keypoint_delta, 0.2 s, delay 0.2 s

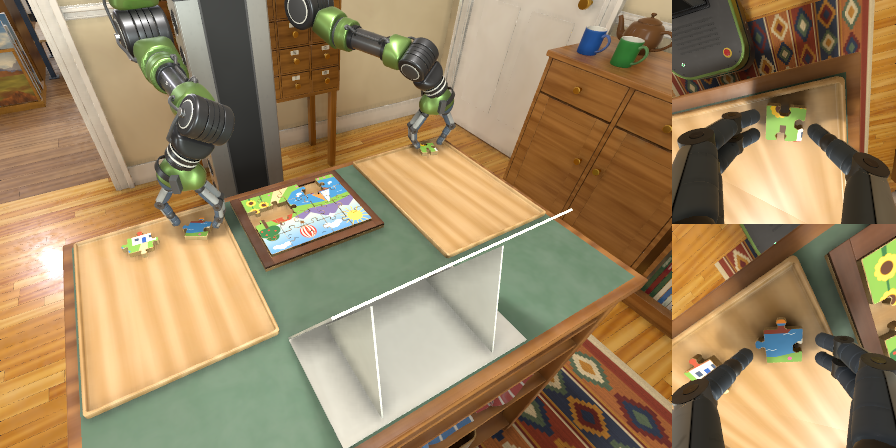R -287 543 601, 2 100 -1, 100 -2 5, 68, tips 0 -43 145, 12 42 146, -12 42 146. L 269 547 947, -1 100 1, 98 1 18, 52, tips 0 35 145, 12 -34 146, -12 -34 146. Base. Camera 585, 1 68 74, 100 -2 0

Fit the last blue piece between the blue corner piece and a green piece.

R494503500494500507503501496t500500500i500500500m500500500 L500500500505500501496500499t500500500i500500500m500500500 B500500500
